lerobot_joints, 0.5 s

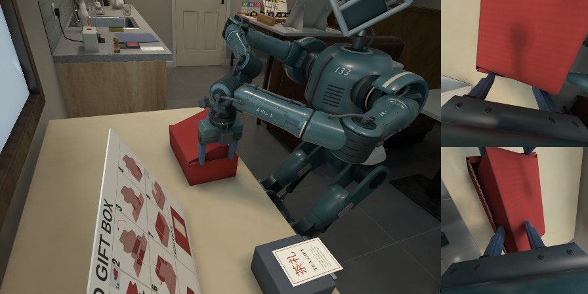R joints 109 19 -102 103 76 -76 -5, 506 -17 923, 50 2 -87, 87 2 50, 43. L joints 90 27 -83 76 92 -93 -38, 547 124 892, 1 -9 -100, -100 -5 0, 79. Torso joints 281. Base. Camera 787 700 1334, -33 -77 -54, -93 35 8
{"right_j1.pos": 108.7, "right_j2.pos": 18.9, "right_j3.pos": -102.5, "right_j4.pos": 102.6, "right_j5.pos": 76.1, "right_j6.pos": -75.6, "right_j7.pos": -4.7, "right_grip.pos": 39, "left_j1.pos": 90.4, "left_j2.pos": 27.2, "left_j3.pos": -82.7, "left_j4.pos": 75.7, "left_j5.pos": 91.9, "left_j6.pos": -93.1, "left_j7.pos": -38.4, "left_grip.pos": 72, "t1.pos": 281.2, "forward.pos": 0.0, "left.pos": 0.0, "turn_left.pos": 0.0}

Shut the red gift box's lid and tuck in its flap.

{"right_j1.pos": 108.5, "right_j2.pos": 18.7, "right_j3.pos": -103.8, "right_j4.pos": 103.0, "right_j5.pos": 75.1, "right_j6.pos": -74.6, "right_j7.pos": -3.4, "right_grip.pos": 39, "left_j1.pos": 89.7, "left_j2.pos": 27.2, "left_j3.pos": -83.2, "left_j4.pos": 75.8, "left_j5.pos": 91.5, "left_j6.pos": -92.6, "left_j7.pos": -38.3, "left_grip.pos": 73, "t1.pos": 281.8, "forward.pos": -0.1, "left.pos": 0.0, "turn_left.pos": 0.0}
